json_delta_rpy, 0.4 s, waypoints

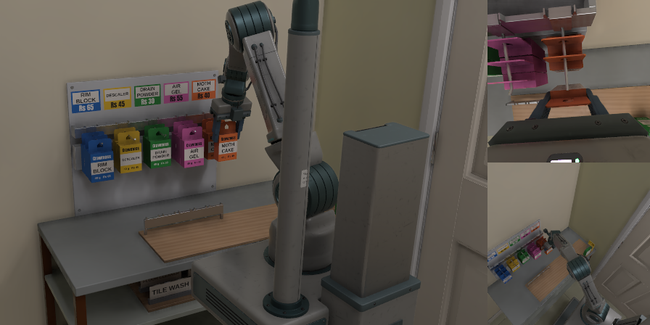R 607 -158 243, 26 -2 -97, -8 -100 0, 62. Base. Camera -882 835 818, 76 -54 -34, -57 -82 3

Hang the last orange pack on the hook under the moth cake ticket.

{"arm": {"position": {"x": 18.2, "y": -1.4, "z": -8.2}, "rotation": {"roll": 0.0, "pitch": 0.0, "yaw": -0.1}, "grip": 0.55}, "base": {"forward": -0.1, "left": 0.0, "turn_left": 0.0}}
